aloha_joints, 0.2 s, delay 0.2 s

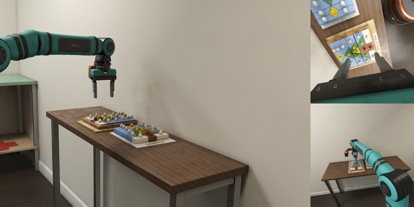R joints -32 14 79 0 87 -64, 685 396 150, 0 0 -100, -99 -12 0, 70. Camera 312 -1240 437, 35 92 -19, 93 -36 3
[-0.566, 0.239, 1.378, -0.001, 1.518, -1.121, 0.64]

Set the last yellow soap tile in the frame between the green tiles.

[-0.567, 0.219, 1.378, -0.004, 1.537, -1.119, 0.64]
